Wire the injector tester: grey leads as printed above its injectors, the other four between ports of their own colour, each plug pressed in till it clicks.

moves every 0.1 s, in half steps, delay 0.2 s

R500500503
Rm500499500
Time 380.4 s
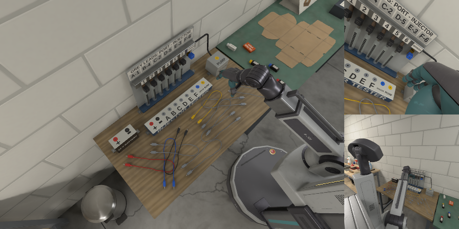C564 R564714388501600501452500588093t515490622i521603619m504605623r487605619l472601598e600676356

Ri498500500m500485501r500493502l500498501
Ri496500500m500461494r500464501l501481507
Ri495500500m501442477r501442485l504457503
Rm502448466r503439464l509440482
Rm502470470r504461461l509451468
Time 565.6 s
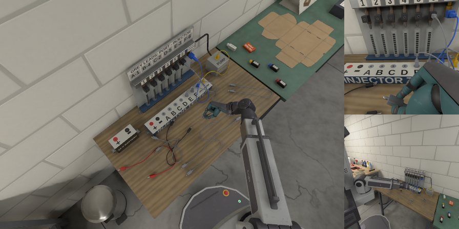C564 R546763371445576466454507589000t516538622i517561622m507532570r492528564l483531556e585716339

R422448547500562486500
R422454547501560484500t505522490
R424458545500560483500
R425464547500560483500
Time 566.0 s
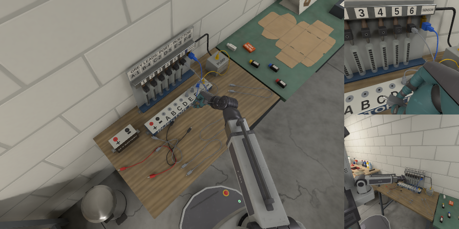C564 R528749383446584492502510599000t516538622i517561622m507532570r492528564l483531556e562702335

R426470545501562482500
R426476545501560482500
R428482547501556484500
R432488548500550486500
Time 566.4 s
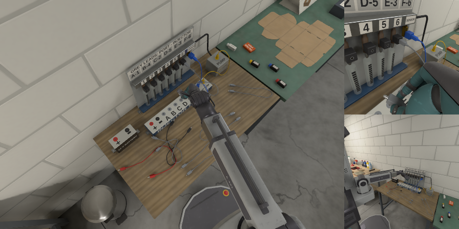C564 R513741393458590513544507589000t517538622i517561622m507532570r492528564l483531556e535693337

R439498547500536489500
R449504542500520494500
R463508534500508497500
R477506525
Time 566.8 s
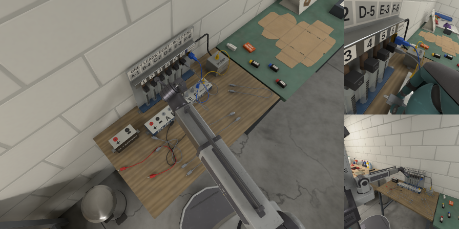C564 R499738403475593526573501569000t517538622i517561622m507532570r492528564l483531556e508691347

R490504513
hold
hold
hold
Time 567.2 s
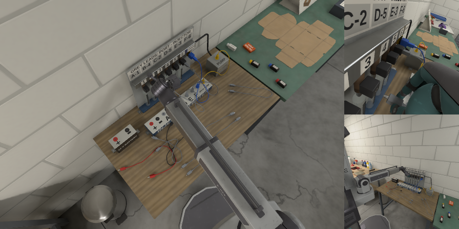C564 R494739408477594527575500566000t517538622i517561622m507532570r492528564l483531556e501692353

hold
R500500503
R499500504497502500500
R494498508493508496500
R493498513490512493500
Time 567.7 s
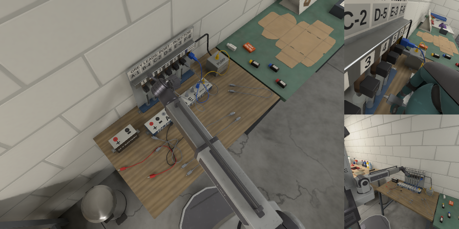C564 R494739408477593527575500566000t517538622i517561622m507532570r492528564l483531556e501692353

R492498514489512492500
R493498513492510492500
R494498511494506494500
R497500508
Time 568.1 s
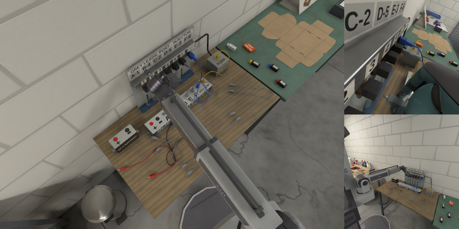C564 R492739410482596523579500561000t517538622i517561622m507532570r492528564l483531556e496691358

R496500507
R496502507
R494502508
R494502508
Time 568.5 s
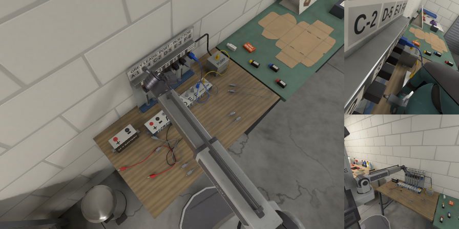C564 R491739411485597521581500559000t517538622i517561622m507532570r492528564l483531556e493690361

R494502506
hold
hold
hold
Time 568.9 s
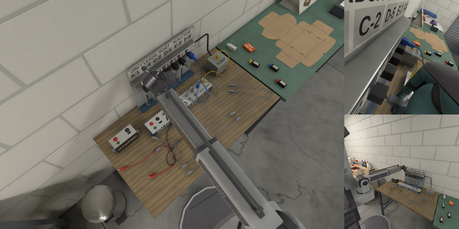C564 R491739412485597521581500558000t516538622i517561622m507532570r492528564l483531556e492690363

hold
R496502507499498499500t506532483i504472489
R493502507499494499500t506536478i505468485
R492502508499494499500t507537478i506467485
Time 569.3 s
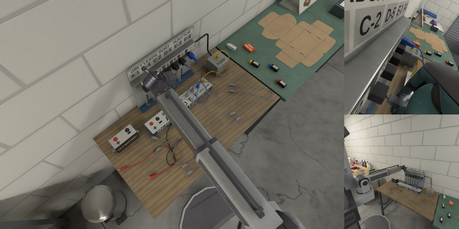C564 R490739412486597521581500558000t517538622i517561622m507532570r492528564l483531556e492690362

R490502510496494499500
R487502513t507534479i507465484
R487502513500498500500
R487504513
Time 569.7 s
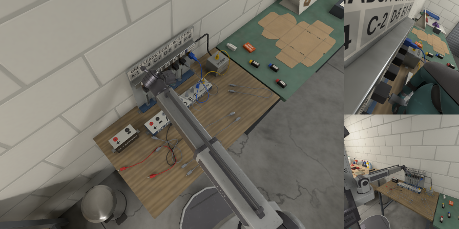C564 R490739413486597518579500561000t515540622i516562622m507532570r492528564l483531556e491690364

R489504511
Rt508532481
hold
hold
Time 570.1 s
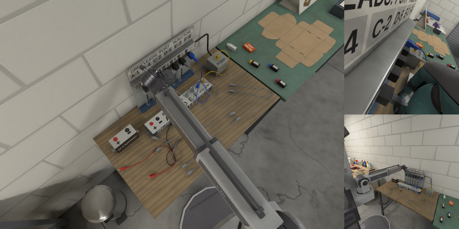C564 R489739414487597518579499561000t514541621i515564622m507532570r492528564l483531556e490690365

hold
R490506507
R489508508
R489504508t510531481
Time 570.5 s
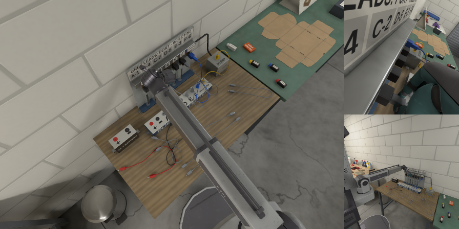C564 R489739414487597518579499561000t514541621i515564622m507532570r492528564l483531556e490690365

R487502510t506532480
hold
R487504510
hold
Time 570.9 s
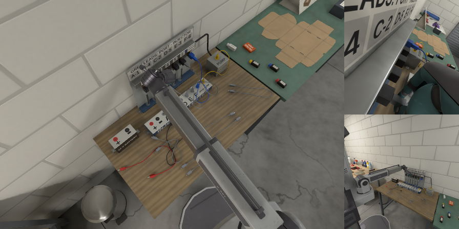C564 R488739414487597518579499561000t512542621i515564622m507532570r492528564l483531556e490690365

R490504510
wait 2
R499502504t507525487i505471489
R504500501t503509497i502490498r500500499
R506500503t499500500i500501500r500500501l501500500
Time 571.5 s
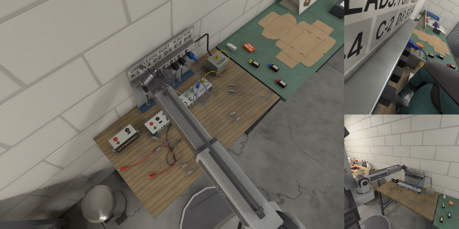C564 R488739415487597518579499561000t510542620i515564622m507532570r492528564l483531556e489690366

R504500504t499500500r499500500l499500500
R504498504t499500499i499501500r500500499l499500500
R506492503t500500499r500500499l500500501
R507484501t500499499i500503500l501500500
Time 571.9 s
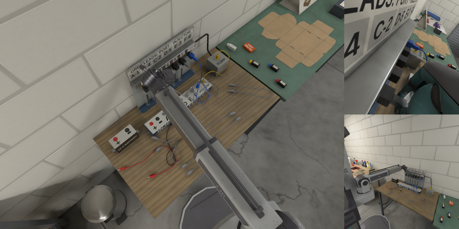C564 R489739415486597518579500562000t510540621i516566623m507532570r492528565l483531556e490690365

R508474500t502493499i500507500m500500503r500500503l500500502
R518462496t504488499m500501507r500499505l500501506
R531454492497498500500t504488500i500504500m500500509r499502509l500501510
R558452490487488504500t503494501i499500500m499503510r499502506l500501507
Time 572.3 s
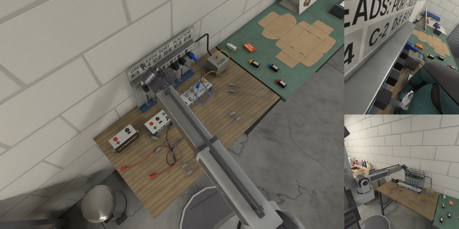C564 R490736415486597518579499562000t510536621i515568623m507532571r492528565l483531557e491687365

R586454490477480508500i500498500r499501504
R610464492472474511500m499503506r500501503l500500502
R622476494470470516500i500497500m500501503r500501503l500500502
R626492499475468520500m500501503l500501502
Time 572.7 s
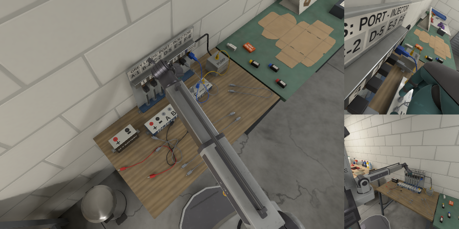C564 R501726412483598509574507567012t515526621i515572623m506534582r492530574l483532565e505677365

R629504501482468521500m500501502r500501502l500501505
R629516504489470523500m500501502
R626526507493472524500l500500502
R623534510499474524500l500500501
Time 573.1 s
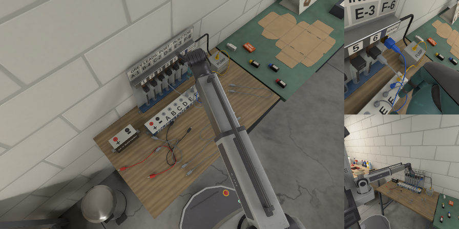C564 R527724411470595486555529578011t515526622i515569623m506536586r492531577l482532568e537671370

R620542510504476524500
R616550511511480523500
R613558514516484521500
R607564517520488517500
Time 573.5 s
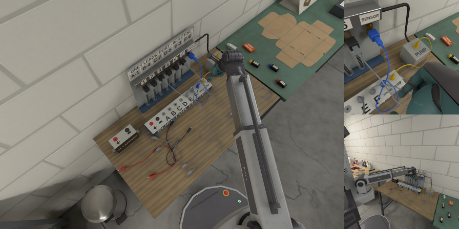C564 R553730412458588477533538586012t515526622i515569623m506536587r492531578l482532570e570678373

R605568520524490516500
R599576520527494513500
R593582520527498510500
R586586521527500507500
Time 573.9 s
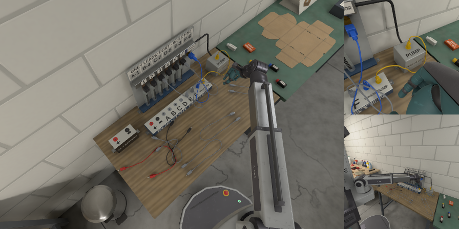C564 R576743415447583484518530594012t515526622i515569623m506536587r492531578l482532570e597693372

R581590524527502504500
R569592524525506500500
R558588521521508499500
R542578517516506499500
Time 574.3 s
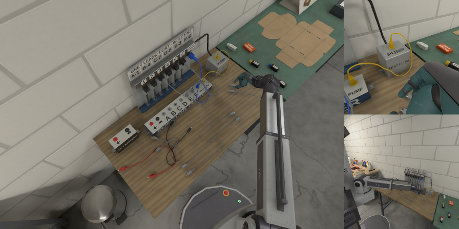C564 R594761420442581499515512598012t515526622i515569623m506536587r492531578l482532570e616714369

R530566516
R516550510503502497500
R506534506
R501518501
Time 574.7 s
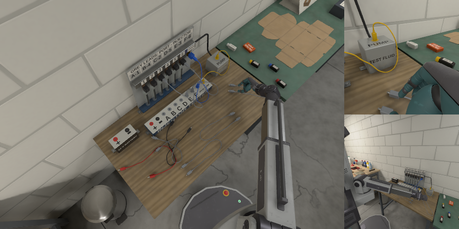C564 R604778425442581511519501598012t515526622i515569623m506536587r492531578l482532570e624731369

hold
R499500501500500500500
hold
R496500501t500501500
